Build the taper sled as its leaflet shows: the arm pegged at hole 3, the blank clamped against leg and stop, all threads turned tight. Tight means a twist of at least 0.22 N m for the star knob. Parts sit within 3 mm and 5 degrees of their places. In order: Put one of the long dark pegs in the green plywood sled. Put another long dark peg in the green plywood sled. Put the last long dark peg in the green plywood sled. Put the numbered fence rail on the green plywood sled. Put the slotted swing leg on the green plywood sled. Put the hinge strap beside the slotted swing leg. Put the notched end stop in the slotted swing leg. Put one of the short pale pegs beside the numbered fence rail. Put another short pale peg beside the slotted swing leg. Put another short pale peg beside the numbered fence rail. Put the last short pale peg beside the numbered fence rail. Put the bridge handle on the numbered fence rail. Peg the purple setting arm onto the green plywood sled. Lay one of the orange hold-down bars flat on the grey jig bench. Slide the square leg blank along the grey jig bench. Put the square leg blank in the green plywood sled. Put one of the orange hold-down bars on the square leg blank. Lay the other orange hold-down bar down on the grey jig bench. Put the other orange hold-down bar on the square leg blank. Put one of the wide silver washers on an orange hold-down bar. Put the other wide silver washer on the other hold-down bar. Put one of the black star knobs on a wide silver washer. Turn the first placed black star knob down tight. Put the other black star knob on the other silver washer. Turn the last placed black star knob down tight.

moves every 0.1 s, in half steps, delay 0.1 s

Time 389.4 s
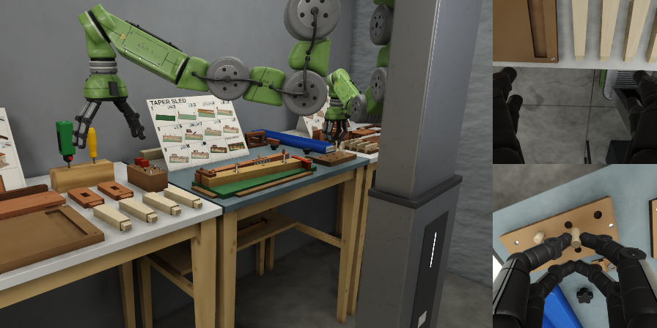C516 R593583649500600501410500456006t519491646i518512646m482505645r482495645e605540575 L422546478500600500572500570126t518574647i518426647m482426647r482574647e494510477

R415482441500484500500
R410484437499484502500
R410484437498484501500
R409484439498484501500
R412484438499484502500
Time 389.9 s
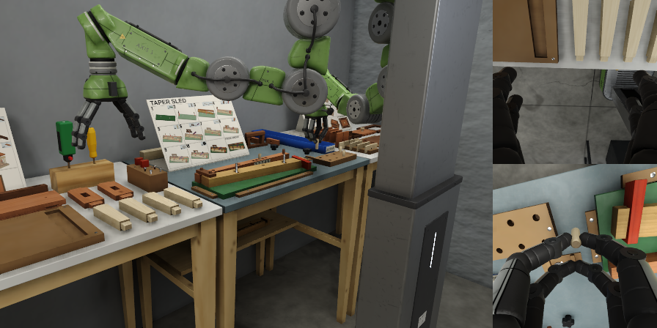C516 R569578633501600501418501443006t519491646i518512646m482505645r482495645e601538566 L422546478500600500572500570126t518574647i518426647m482426647r482574647e494510477

R412484438499484502500
R410482437498484501500
R410484437498484501500
R409484439499484502500
R410484437499484502500
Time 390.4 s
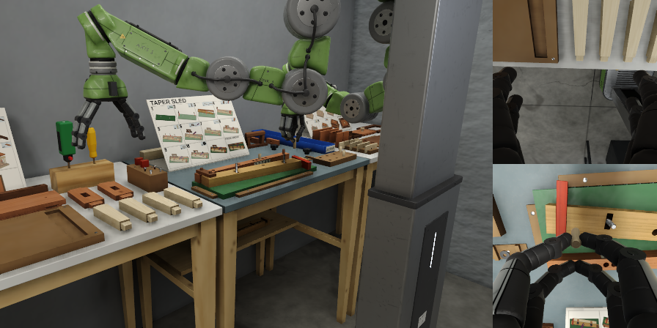C516 R544574616500600501427501431006t519491646i518512646m482505645r482495645e595537562 L422546478500600500572500570126t518574647i518426647m482426647r482574647e494510477

R412484438498484501500
R413488440498486501500
R418498444499486502500
R436524455499488502500
R455548468499492502500
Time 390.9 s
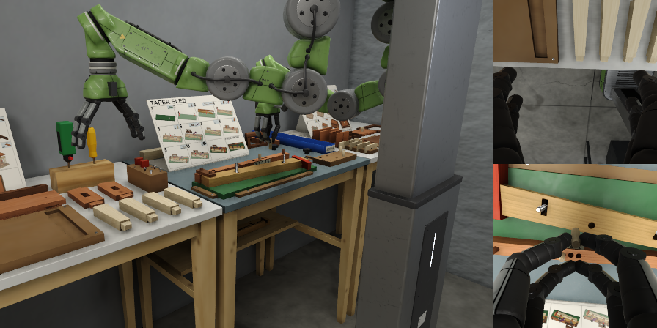C516 R520572599501600501438501422006t519491646i518512646m482505645r482495645e583535562 L422546478500600500572500570126t518574647i518426647m482426647r482574647e494510477

R478552483
R493544494
R502526501
hold
hold
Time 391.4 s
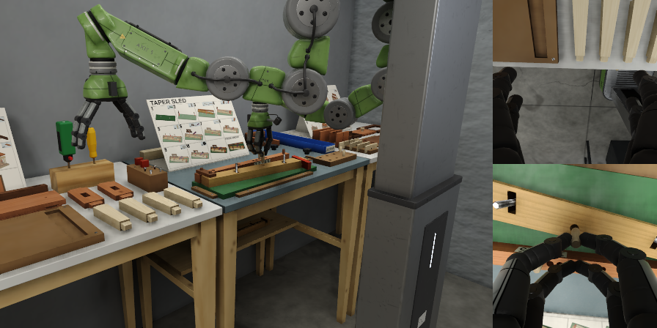C516 R515583596501600500439501420006t519491646i518512646m482505645r482495645e580542561 L422546478500600500572500570126t518574647i518426647m482426647r482574647e494510477

hold
hold
R504504499499498502500
R504508499
R504510501
R504508501500500500500
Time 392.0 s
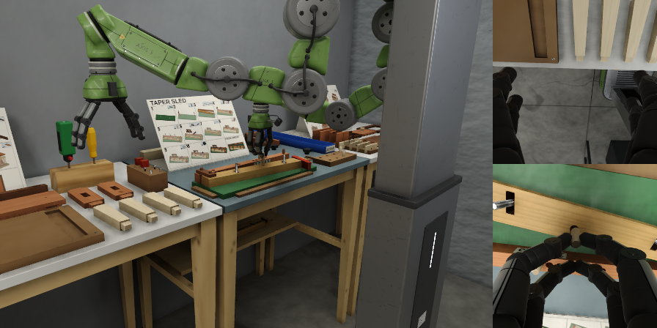C516 R515584596500600500440500420006t519491646i518512646m482505645r482495645e581542561 L422546478500600500572500570126t518574647i518426647m482426647r482574647e494510477

R504510501
R502510501
R502510501
R504510499
R504510499
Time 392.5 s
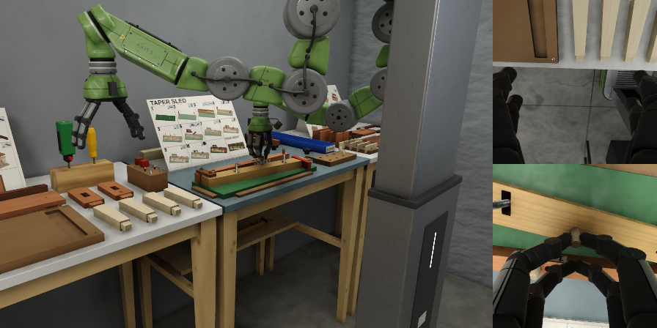C516 R515587596500600500440500420006t519491646i518512646m482505645r482495645e581544561 L422546478500600500572500570126t518574647i518426647m482426647r482574647e494510477

R502510499
R502510501
R502510501
R502510501
hold
